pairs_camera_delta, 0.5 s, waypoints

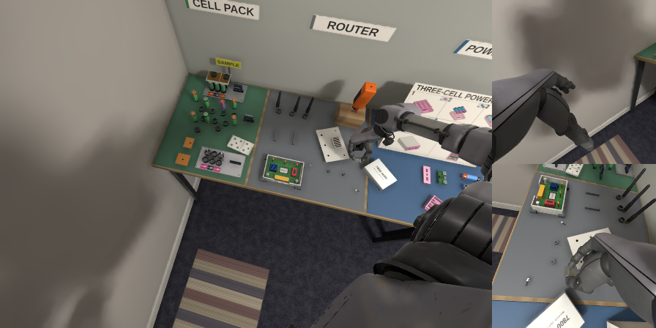R 429 -25 903, 20 74 64, -77 -29 57, 6, tips 15 32 124, 22 61 125, 5 45 63, -12 43 55, -28 40 51. L -243 458 564, 1 7 100, 92 38 -3, 96, tips 15 12 123, 26 -105 124, 5 -106 125, -16 -106 122, -40 -102 103. Base. Camera 909, 0 -36 -93

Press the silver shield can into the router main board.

R: position x=-102 y=+14 z=-5 rotation rx=+1.2 ry=+31.9 rz=+9.5 grip=-6 thumb thumb_x=+5 thumb_y=+18 thumb_z=-6 index index_x=-2 index_y=-18 index_z=-7 middle middle_x=+0 middle_y=-1 middle_z=+1 ring ring_x=+0 ring_y=+0 ring_z=+0 little little_x=+0 little_y=+0 little_z=+0 | L: position x=+0 y=+0 z=+0 | base forward=+0 left=+0 turn_left=+0.0
